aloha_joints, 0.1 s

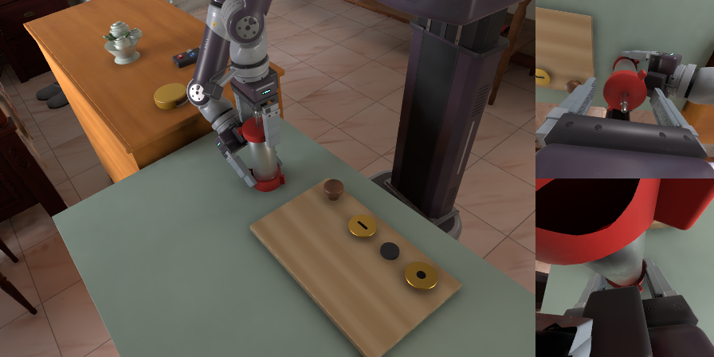R joints -12 101 0 48 -115 -58 38, 486 77 805, -19 75 -64, 97 23 -1, 67. L joints -14 44 29 78 0 28 -163, 483 84 937, 0 0 -100, 6 -100 0, 94. Torso joints 833. Base. Camera 739 698 1452, -27 -65 -71, -87 48 -11
[-0.243, 0.771, 0.506, 1.365, 0.001, 0.496, -2.840, 1.00, -0.211, 1.755, 0.006, 0.835, -2.000, -1.008, 0.669, 0.71, 0.833, 0.000, 0.000, 0.000]

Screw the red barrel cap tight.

[-0.244, 0.771, 0.507, 1.363, -0.001, 0.498, -2.358, 1.00, -0.212, 1.752, 0.007, 0.838, -2.000, -1.004, 0.669, 0.61, 0.833, 0.000, 0.000, 0.000]
